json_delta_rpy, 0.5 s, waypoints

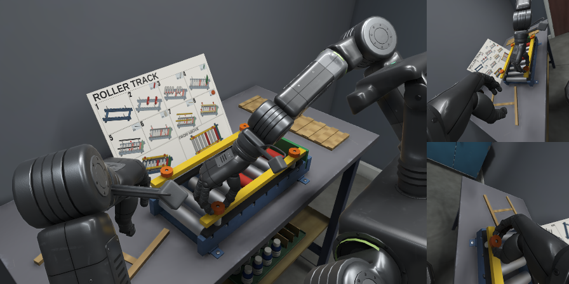R 388 176 124, 0 0 -100, 55 84 0, 22, tips 9 28 123, 24 64 125, 6 66 125, -10 43 56, -22 42 51. L 359 401 281, 11 -13 -99, -63 76 -17, 38, tips 15 -20 124, 24 -73 125, 6 -73 125, -10 -40 66, -22 -39 60. Base. Camera -3 609 693, 57 -60 -56, -71 -70 2

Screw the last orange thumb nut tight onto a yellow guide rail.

{"right": {"position": {"x": 0.8, "y": 0.4, "z": 0.8}, "rotation": {"roll": 0.2, "pitch": 0.0, "yaw": -16.6}, "grip": 0.07, "thumb": {"thumb_x": 18.9, "thumb_y": 29.7, "thumb_z": -12.0}, "index": {"index_x": -2.8, "index_y": -13.2, "index_z": -4.6}, "middle": {"middle_x": -0.8, "middle_y": -16.2, "middle_z": -6.7}, "ring": {"ring_x": -0.2, "ring_y": 0.4, "ring_z": -0.2}, "little": {"little_x": 0.6, "little_y": -0.7, "little_z": 0.1}}, "left": {"position": {"x": 1.4, "y": -0.7, "z": 0.0}, "rotation": {"roll": 0.1, "pitch": 0.1, "yaw": 0.0}, "thumb": {"thumb_x": 0.6, "thumb_y": 0.3, "thumb_z": 0.0}, "index": {"index_x": -0.9, "index_y": 0.3, "index_z": -0.1}, "middle": {"middle_x": 0.3, "middle_y": 0.6, "middle_z": -0.1}, "ring": {"ring_x": 0.0, "ring_y": 0.0, "ring_z": 0.1}, "little": {"little_x": 0.6, "little_y": -0.2, "little_z": -1.0}}, "base": {"forward": 0.3, "left": -0.1, "turn_left": 0.0}}
